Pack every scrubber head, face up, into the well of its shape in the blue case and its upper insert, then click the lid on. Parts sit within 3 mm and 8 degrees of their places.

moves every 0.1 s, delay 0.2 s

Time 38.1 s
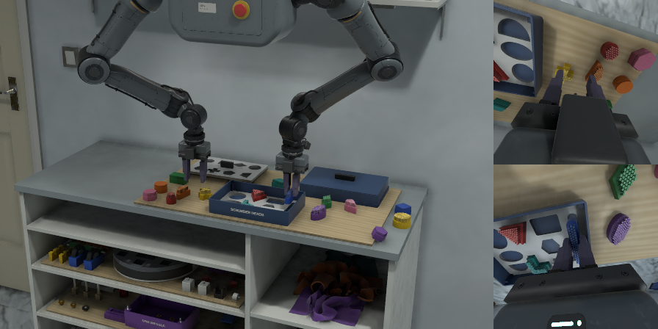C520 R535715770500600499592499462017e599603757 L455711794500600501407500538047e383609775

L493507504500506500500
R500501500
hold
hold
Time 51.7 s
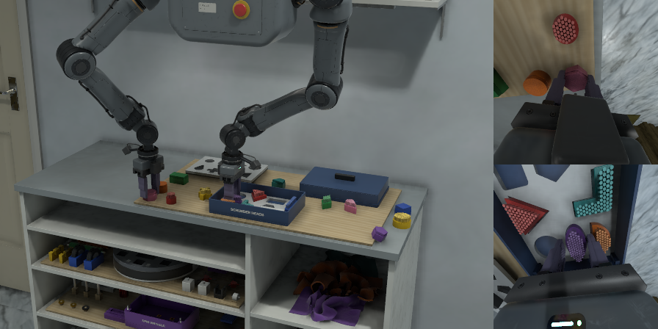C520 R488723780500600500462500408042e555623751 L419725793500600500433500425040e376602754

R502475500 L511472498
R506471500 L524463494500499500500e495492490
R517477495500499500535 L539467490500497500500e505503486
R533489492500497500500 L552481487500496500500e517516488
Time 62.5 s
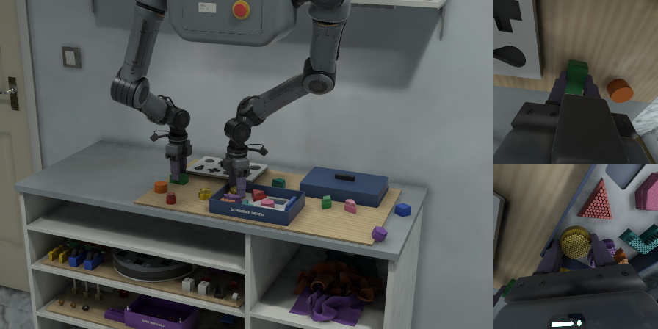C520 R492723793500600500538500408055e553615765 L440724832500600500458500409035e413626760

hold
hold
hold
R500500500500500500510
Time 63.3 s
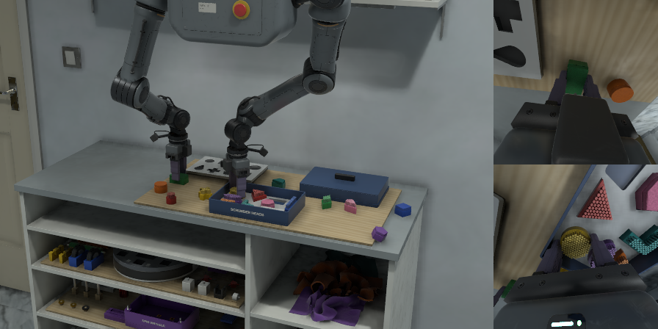C520 R492723793500600500538500408055e553615765 L440724832500600500458500409035e413626760

hold
R500494500 L501494500
R500484500 L502484499
R502476500 L510473494
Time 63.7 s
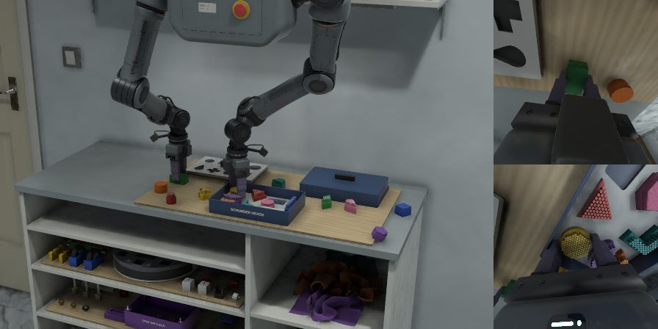C520 R492723793500600500538500408059e553615765 L440724832500600500458500409035e413626760

R504473498e515496504 L521463487
R514479491 L534467479500499500500
R526491482 L544481473
R538499474 L551493469
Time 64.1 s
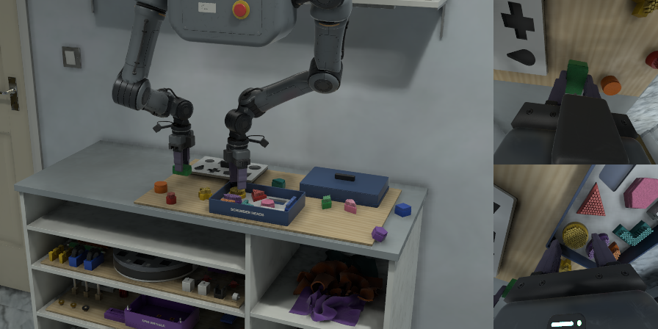C520 R493712792499600501538501408059e562614766 L447710828500600500458500409035e417626751

R546501468 L552498469
R550501467500501500500 L552500469
R551501466500502500500 L552500469500499499500
R550500466499502500500 L552500469
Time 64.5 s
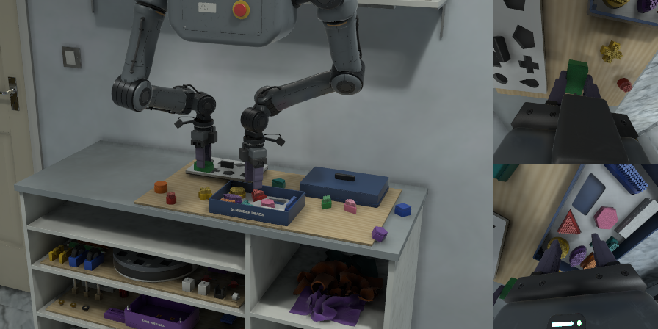C520 R508711782500600501538501408059e577614759 L466707817500600500459500409035e416625749

R549500466e546483474 L551500469500499500500
R550501466500502500500e545479473 L552500469
R551501466 L552500469
R550500466500502500500 L551500469499499499500
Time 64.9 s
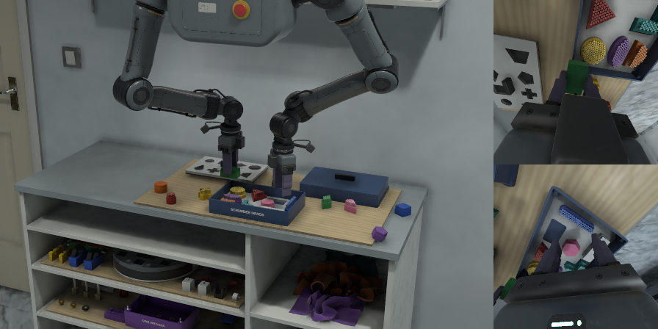C520 R531711767500600500536500407059e599609747 L489707803500600501461500408035e417627756

R550500466 L550499470
R550500466500502500500 L545500473
R550500466 L536501478
R550500466500501500500e523470468 L525507485
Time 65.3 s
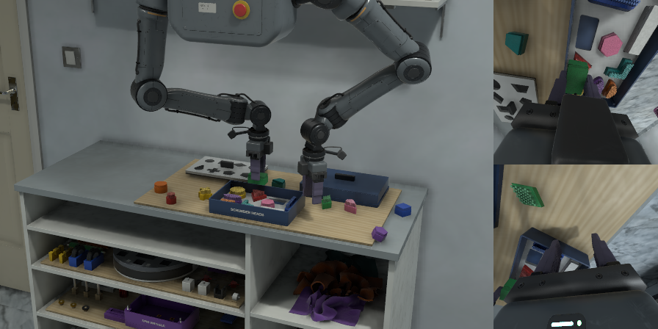C520 R553711752500600500533500406059e616598733 L512707789500600500462500408035e428629763

R550500467500501500500 L514516492
R549500468 L506521497
R548500467500501500500 L501521499
R542503471 L500516499
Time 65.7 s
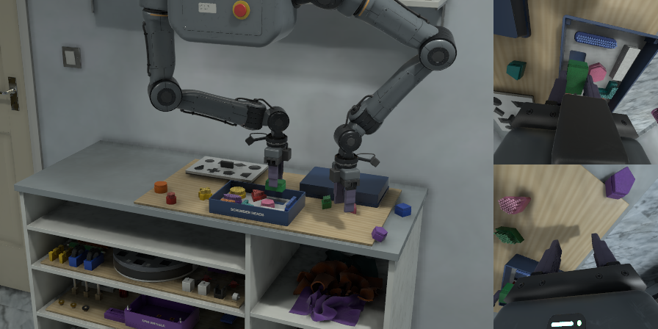C520 R579711736500600500531500405059e628582714 L524712782500600500462500408035e440630767

R533507477 L500510500
R522510485 L499505501
R512512492 L499502501
R504510497
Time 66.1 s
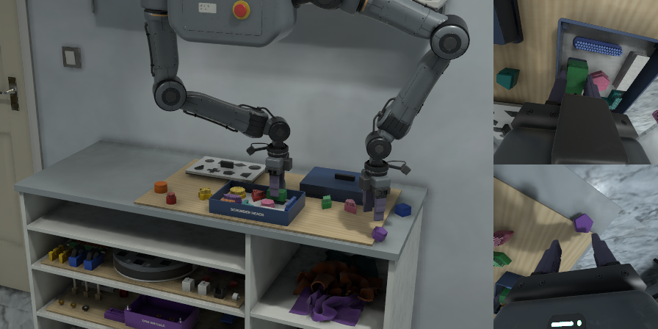C520 R596713724500600500530500405059e630576706 L524719782500600500462500408035e441630767

hold
hold
hold
hold
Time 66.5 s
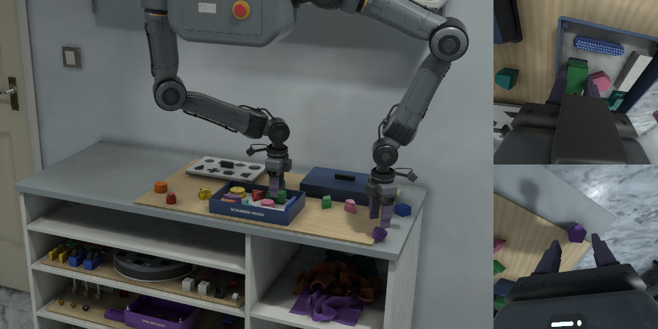C520 R597716723500600500531500405059e629578707 L524719782500600500462500408035e441630767

hold
L501502500
L501504500
L501503500
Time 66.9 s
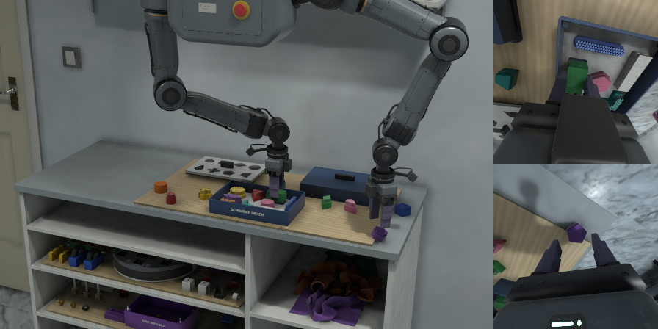C520 R597716723500600500530500405059e629578707 L524719782500600500461500408035e441630767

L500502500
L500502500
hold
L500502500
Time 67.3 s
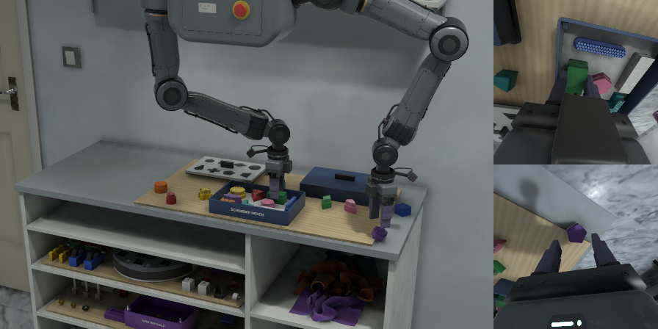C520 R597716723500600500530500405059e629578707 L524720782500600500462500408035e442630767

L500503500
L500504499
L500504499
L500503500
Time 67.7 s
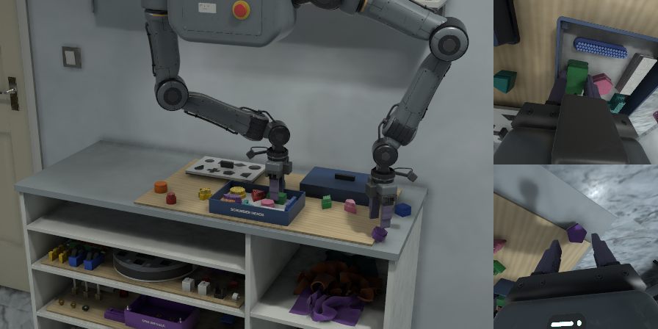C520 R597716723500600500530500405059e629578707 L524721782500600500462500408035e443630768

L500503501
hold
hold
L500501500500500500510
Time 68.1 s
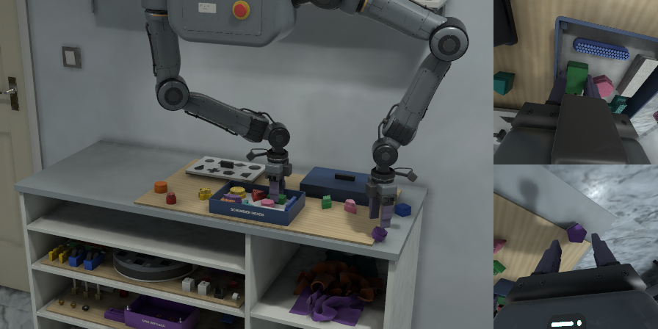C520 R597716723500600500530500405059e629578707 L524723782500600500462500408035e444630768

L500501500500500500504
hold
hold
R501500500500500501500 L500498500
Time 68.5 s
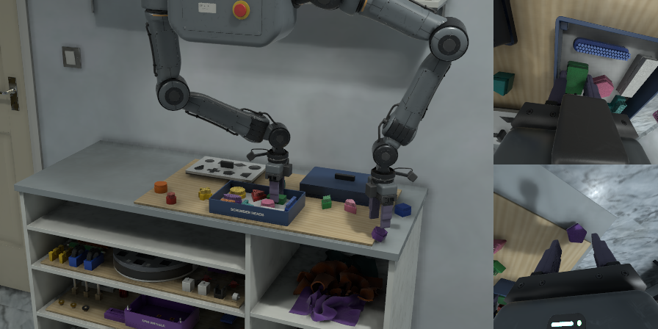C520 R597716723500600500530500405059e629578707 L524723782500600500462500408036e444630768

R503500500502500505500 L500488500
R505500498505499510500 L500478500
R507500495507498517500 L498474504
R508499495509498521500 L493475512500500500491
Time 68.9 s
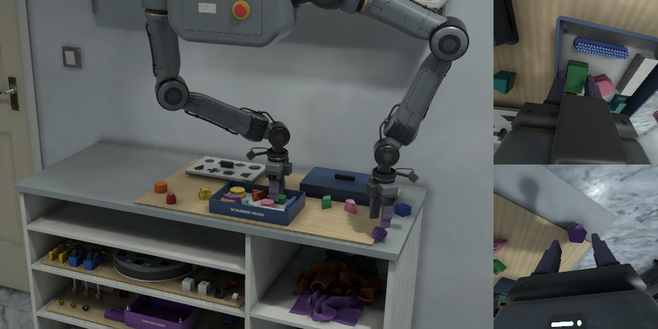C520 R598716723497600501530502405059e629577706 L524721782500600500462500408039e442630768

R507500497508498518500 L486484526
R504502498505498512500e499504504 L477495538
R499506501502499506500 L472500548
R497510502 L470501553
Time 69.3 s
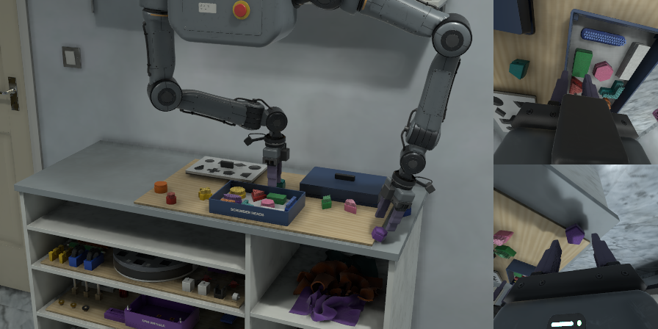C520 R601716721471595512530521407059e630575703 L521711788501600500462500408030e437630767

R495514501 L469501554e496500501
R494516502 L468500554
R495514502 L469500554
R496510501500501500460 L469500555
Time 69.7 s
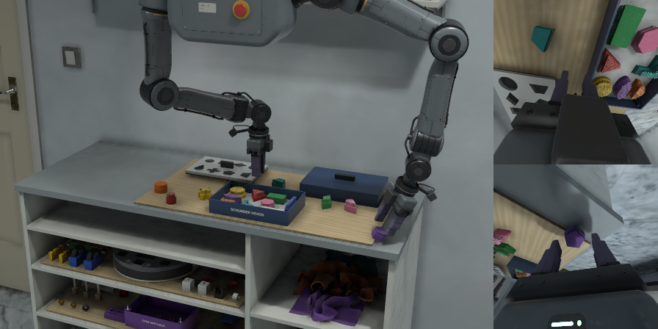C520 R600720721465593513530524408059e628579706 L508711811501600500461500408030e434630767

R498506501500500500460 L470500554
R499503500500500500460 L470499553
L473499548
L476500540
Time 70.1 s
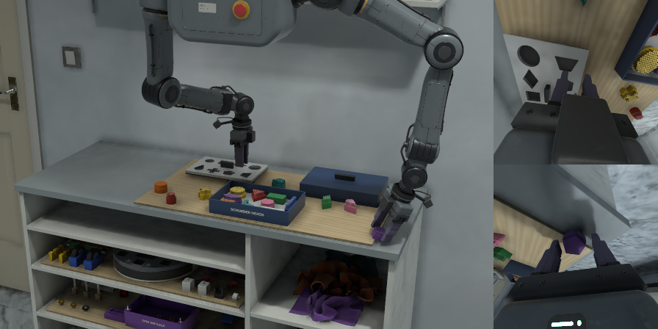C520 R598725722465593513529524408059e626584708 L494711834501600499461500408030e435629773

R500500500500500500460 L483500528
R500500500500500500490 L490500517
R500500500500500500490 L496500508
R500500500500500500490
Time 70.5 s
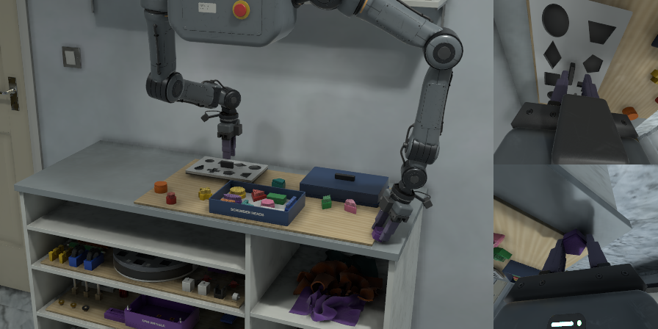C520 R598725722465593513529524408040e626584708 L483711853501600500462500408030e436627784

hold
hold
hold
hold
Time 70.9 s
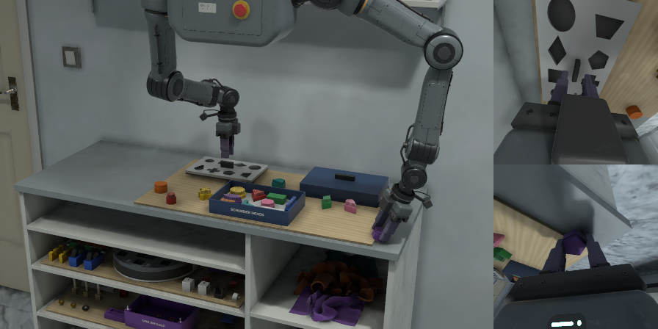C520 R598725722465593513529524408040e626584708 L483711854500600500462500408030e437627784

hold
hold
hold
L499506500
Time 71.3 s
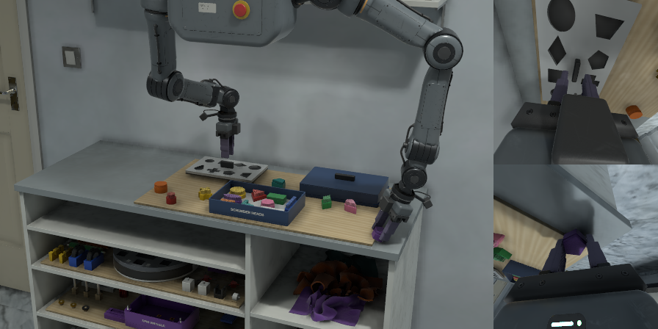C520 R598725722465593513529524408040e626584708 L483711854500600500462500408030e436627784

L499513500
L499517500
L500518499
L500515499
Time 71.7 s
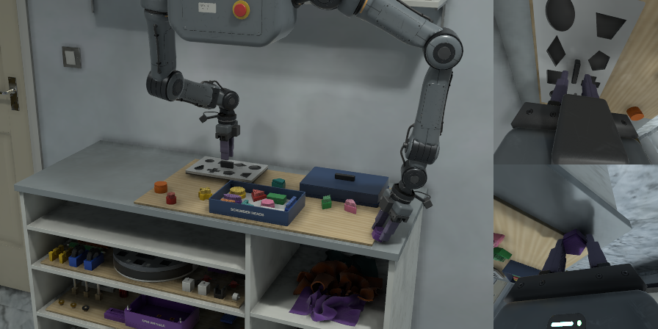C520 R598725722465593513529524408040e626584708 L482715854500600500462500408030e436627786

L500510500501499500470
L500506500
L500504500500500500500
hold
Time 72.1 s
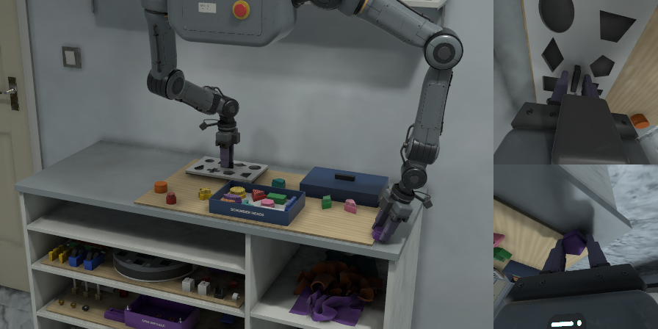C520 R598725722465593514529524408040e626584708 L482720854500600500462500408030e436626788

hold
hold
hold
hold
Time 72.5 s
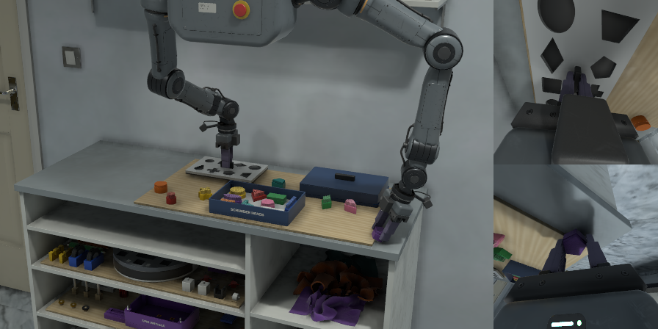C520 R598725722465593513529524408040e626584708 L482721854500600500462500408012e437626789

L500489500
L501476498
L503466491
L506463481
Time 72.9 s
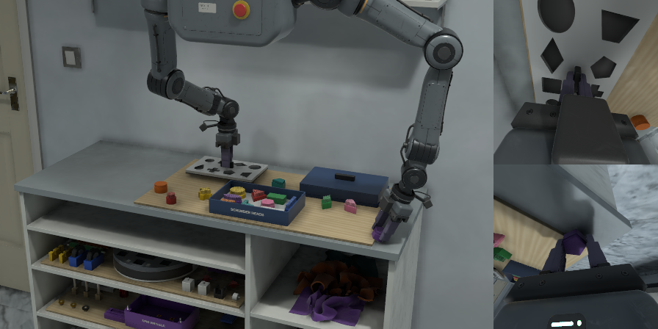C520 R598725722465593513529524408040e626584708 L482718854500600500462500408011e436627786

L510475468
L514490458
L516498454
L515499454
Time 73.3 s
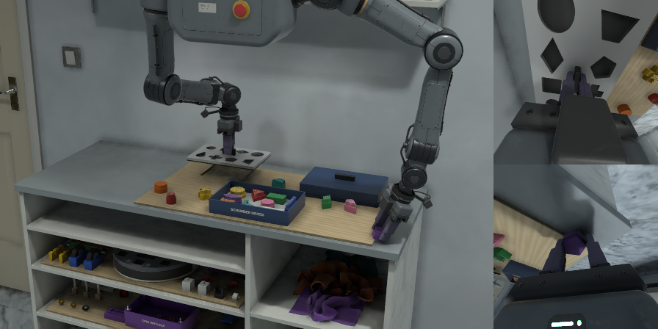C520 R598725722465593513529524408040e626584708 L486706843500600500462501407011e434629773

L515500454
L515500454
L515500454
L515499454
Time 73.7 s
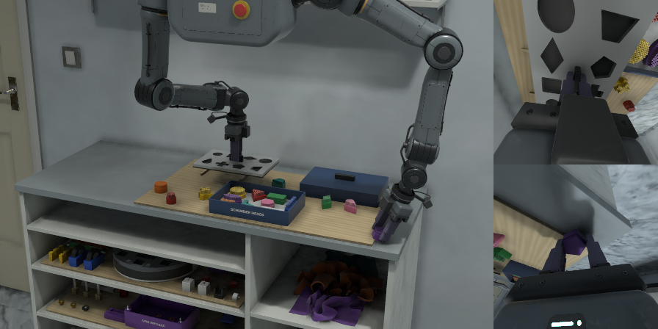C520 R598725722465593513529524408040e626584708 L492705825500600500462500407011e429629765

L515499454
L515500454
L515500454
L515499454
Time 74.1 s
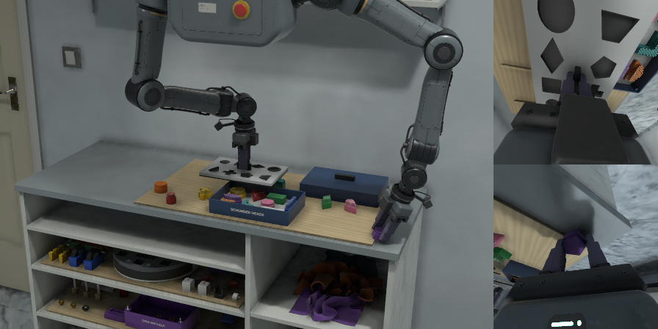C520 R598725722465593513529524408040e626584708 L499705802500600501462501407011e422628761

L515499456
L514500459
L511504469
L507508479
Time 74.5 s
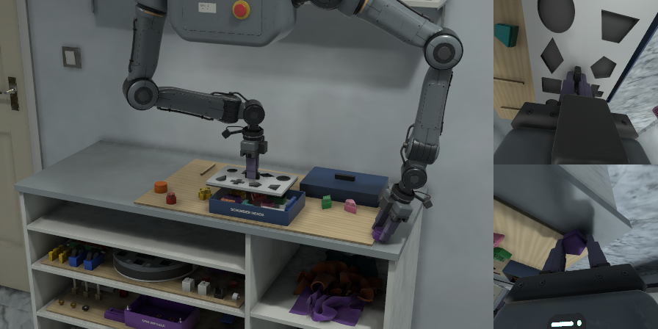C520 R598725722465593513529524408040e626584708 L505705784500600501462501407011e420628763

L503509491
L501506497
L500503500
hold
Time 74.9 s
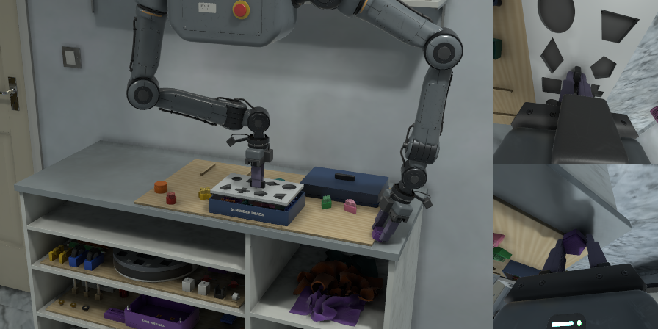C520 R598725722465593513529524408040e626584708 L509709774500600500462500407011e422628765

hold
hold
hold
hold
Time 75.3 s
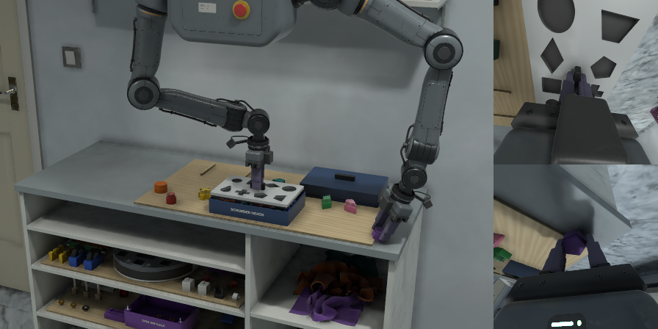C520 R598725722465593513529524408040e626584708 L509710774500600500462500408011e422628765

hold
L500501500
L500504500
L501504500
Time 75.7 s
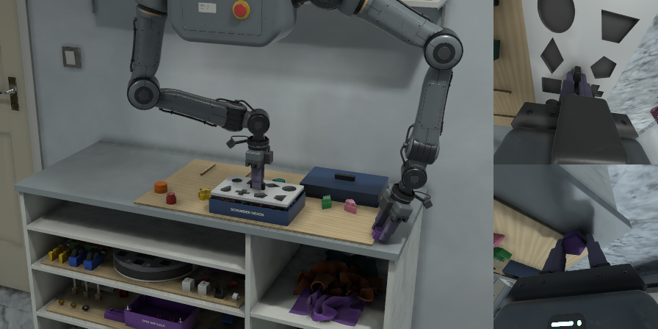C520 R598725722465593513529524408040e626584708 L509709774500600500462500408011e422628765

L501502500e502500497
L500501500e501500496
L499502500
L499502501
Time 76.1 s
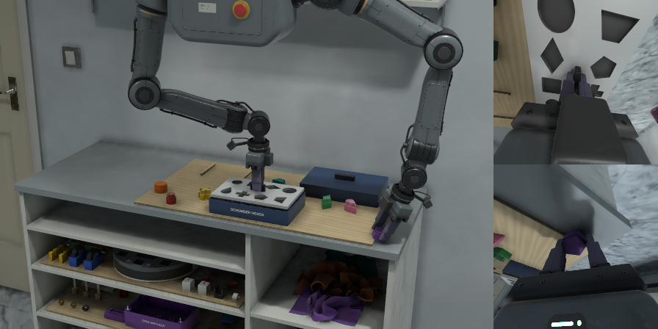C520 R598725722465593513529524408040e626584708 L509711774500600500462500408011e423628764

L500502501
L500503500
L500503500
L500502500
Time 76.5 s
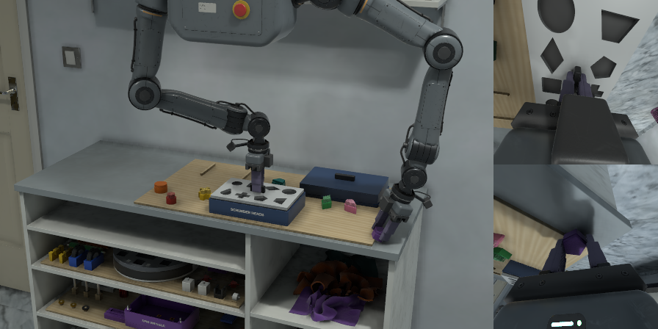C520 R598725722465593513529524408040e626584708 L509712774500600500462500408011e423628764

L500502500
hold
hold
hold
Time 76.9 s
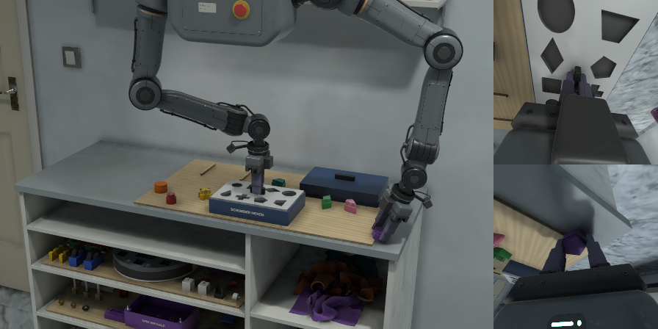C520 R598725722465593513529524408040e626584708 L509714774500600500462500408011e424628765

L500500500
L500501500500500500512
hold
hold
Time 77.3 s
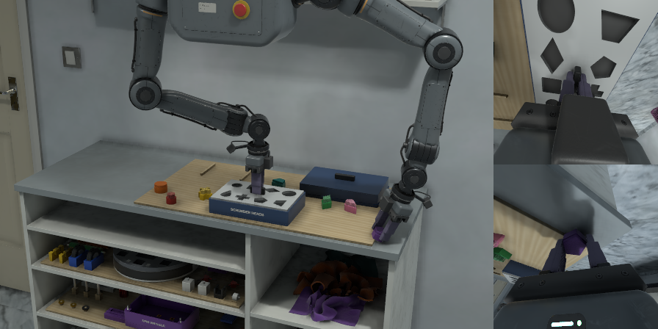C520 R598725722465593513529524408040e626584708 L509714774500600500462500408011e424628765

hold
hold
hold
R500495500 L500493500
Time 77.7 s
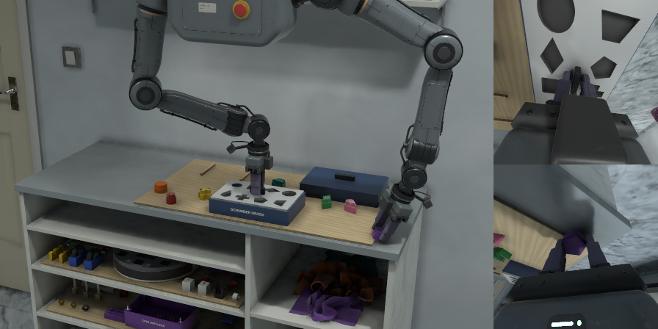C520 R598725722465593513529524408040e626584708 L509714774500600500462500408023e424628765

R499485501 L500482500
R494471503500500499500 L497477500500500500528
R485458506 L490479502
R471454512499501498500 L476485504
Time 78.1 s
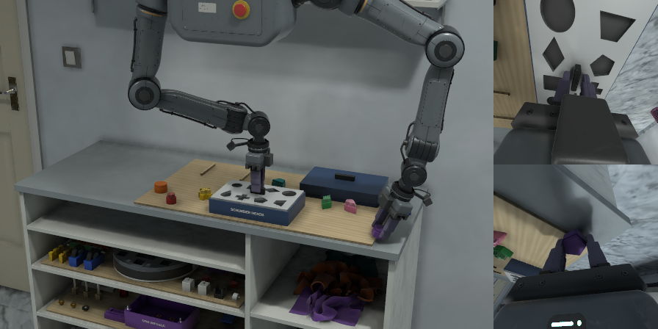C520 R598721722466593513529524407040e629578705 L509709774500600500462500408023e421628764

R458459519498501497500 L460494507
R448472523498501496500 L446500509
R446487524498501495500e499514518 L440500510
R446497523497501494500e496527530 L438500510
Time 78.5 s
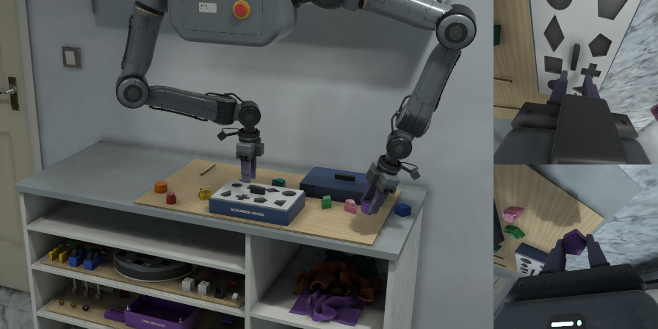C520 R583702729470595512529521407040e631569701 L495704777500600500462500408046e407624760

R447500524497502493500e491534536 L438500511
R447500523496502492500 L439501511
R448500523496502491500 L439502511
R448501524496502491500 L441510511
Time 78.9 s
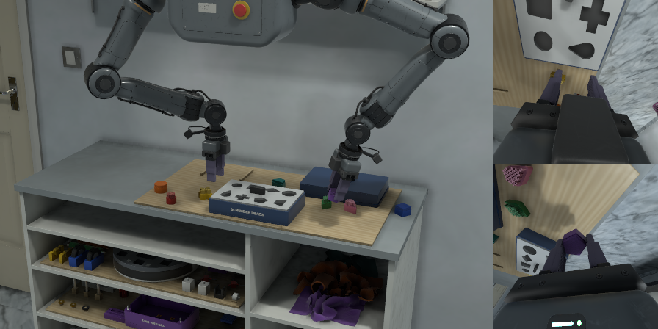C520 R560700739480598509529514405040e628583716 L468704781500600500462500408051e389612750

R447501523496502492500 L448522509e481483498
R448500524497502494500 L460526507
R449500523497502495500 L475520504
R451500522497501495500e443537532 L486511503
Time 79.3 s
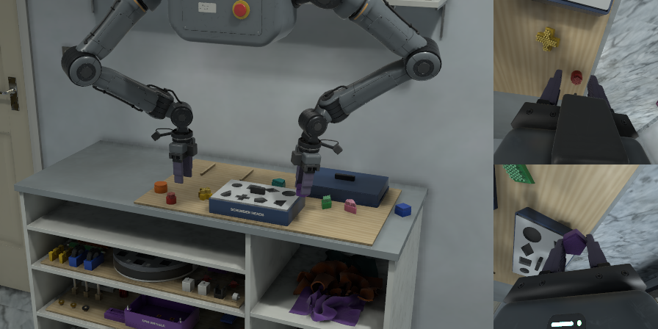C520 R539701748491600504527506404040e617598731 L446709785500600500462500408051e381605747

R456500520498501496500e445529527
R466504515499501497500 L499501500
R477511509499500498500
R487515505499500499500
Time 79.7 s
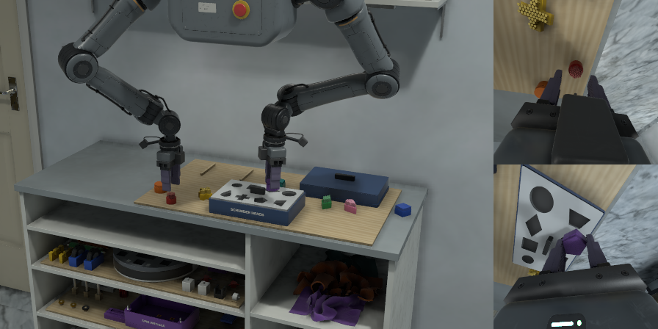C520 R517700758498600501526502403040e593614744 L438714786500600500462500408051e379604749

R495517502
R500515500
R501510500
hold
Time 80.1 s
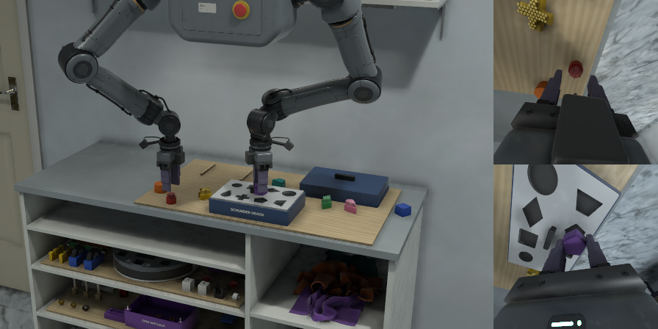C520 R510707760500600500525500403040e584617748 L438715786500600500462500408051e379604749

R500501500
hold
hold
R500500500
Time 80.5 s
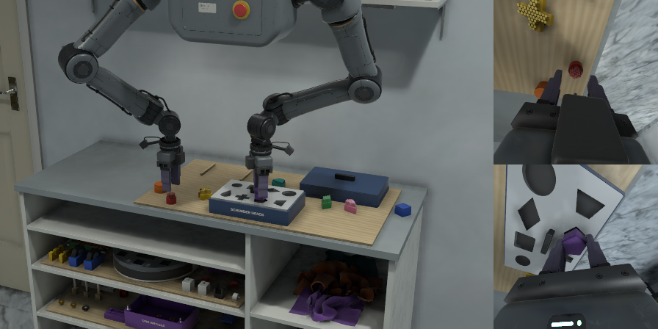C520 R511709761500600500525500403040e584617748 L438715786500600500462500408051e379604749

hold
hold
hold
R500502500500500499500 L500506500
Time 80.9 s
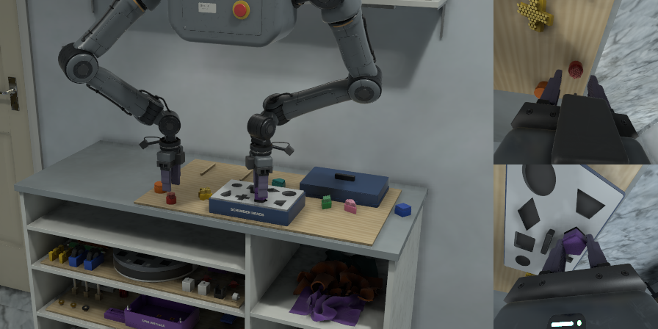C520 R511709761500600500525500403040e584617748 L438715786500600500462500408051e379604749

R499504500500499499500 L499512500
R499504500 L499516499
R500503500 L499517499
L500515500
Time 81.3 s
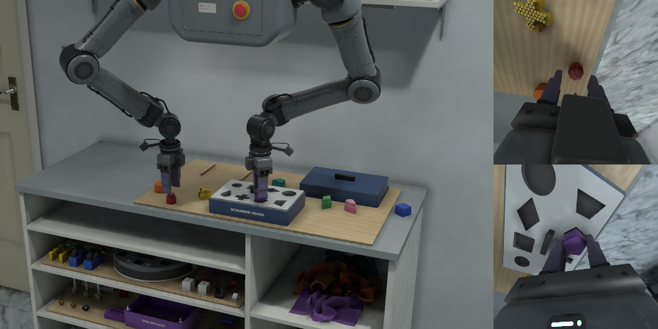C520 R510710761501600500526500403040e583617748 L438718786500600500462500408051e380606750

R500502500 L500511500500500500460
R500502500 L500506500500500500460
R500503500 L500503500500500500460
R500504500
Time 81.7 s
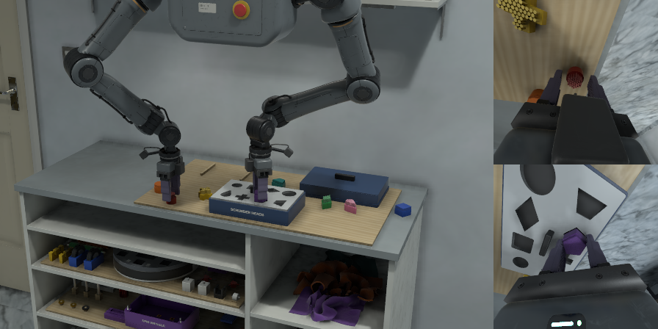C520 R510711761501600500526500403040e583617748 L438724786500600500462500408051e382608751

R500504500
R500503500 L500500500500500500464
R500503500
hold
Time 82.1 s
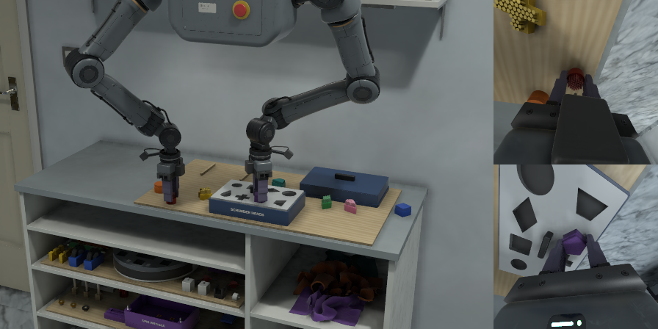C520 R510713761501600500526500403040e583617748 L438725786500600500462500408032e383608751

hold
hold
hold
R500501500500500500510
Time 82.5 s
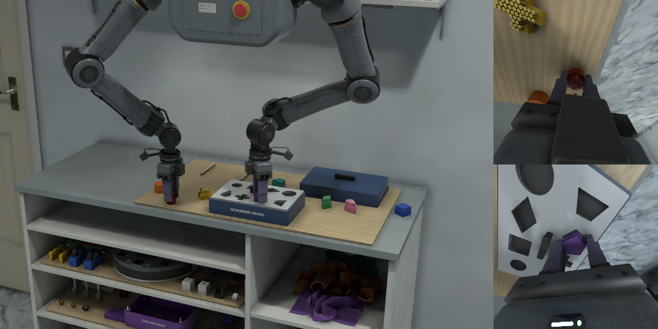C520 R510713761500600500526500403040e583617748 L438725786500600500462500408032e383608751

R500501500500500500504
hold
hold
hold
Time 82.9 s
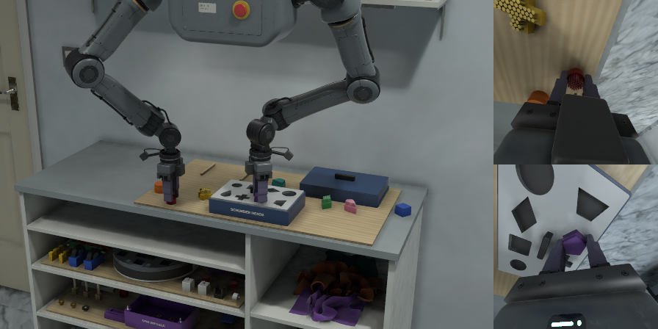C520 R510713761500600500526500404040e583617748 L438725786500600500462500408032e383608751

hold
hold
hold
R500494500 L500495500
